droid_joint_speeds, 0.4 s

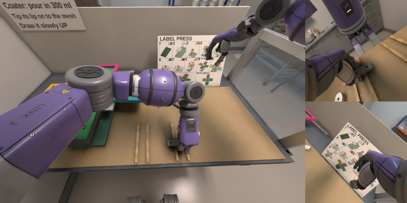R joints 141 59 -109 86 93 -55 14, 618 -304 229, 0 0 -100, 97 25 0, 39, tips 15 20 124, 24 73 125, 6 74 125, -10 40 66. L joints 109 -5 -101 81 118 -82 -99, 315 -125 31, 1 0 -100, 100 0 1, 18, tips 15 -30 124, 24 -63 125, 6 -64 125, -10 -40 61. Torso joints 390. Base. Head -3 50. Camera 177 -3 465, 65 -3 -76, -4 -100 0

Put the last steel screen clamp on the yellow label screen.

[0.00, 0.00, 0.00, 0.00, 0.00, 0.00, 0.00, 0.59, 0.000, 0.000, 0.000, 0.000, 0.000, 0.000, 0.000, 0.000, 0.000, 0.000, 0.000, 0.000, 0.02, 0.03, 0.04, 0.04, 0.00, -0.02, 0.04, 0.97, 0.000, 0.000, 0.000, 0.000, 0.000, 0.000, 0.000, 0.000, 0.000, 0.000, -0.001, -0.008, 0.000, 0.000, 0.000, 0.000, 0.00, 0.00]
